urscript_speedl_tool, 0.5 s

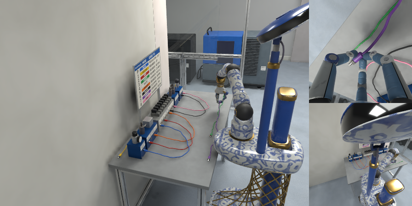R 503 1016 1964, 0 100 0, -99 0 11, 9, tips 0 -15 146, 9 10 144, -3 8 141. Base. Camera 1928, -3 45 89, 100 7 0

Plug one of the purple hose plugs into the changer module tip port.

speedl(in_tool([0.167, 0.145, -0.033, 0.00, 0.00, -0.55]), a=5)
rq_move(208)
set_thumb([0.000, 0.011, -0.012])
set_index([-0.011, -0.006, -0.016])
set_middle([0.011, -0.006, -0.015])
set_base([0.000, 0.000, 0.000])
